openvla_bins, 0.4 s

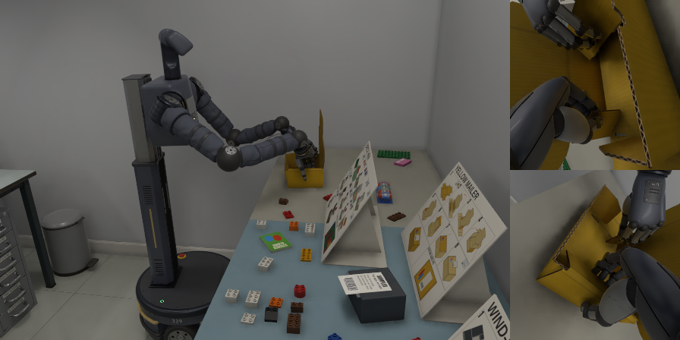R 215 23 1806, 24 92 32, 10 -35 93, 46, tips 15 20 124, 20 82 125, 4 81 124, -13 74 121, -27 75 109. L 259 -42 1967, 56 69 46, -34 -31 89, 0, tips 15 -45 121, 19 -57 125, 3 -54 124, -13 -52 120, -28 -53 109. Base. Camera 726, -5 -93 -36

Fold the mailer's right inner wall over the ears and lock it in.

128 128 128 128 128 128 83 128 128 128 128 128 128 128 128 128 128 128 128 128 128 128 127 124 135 112 159 164 0 128 128 128 128 128 128 128 128 128 128 128 128 128 128 128 128 128 128
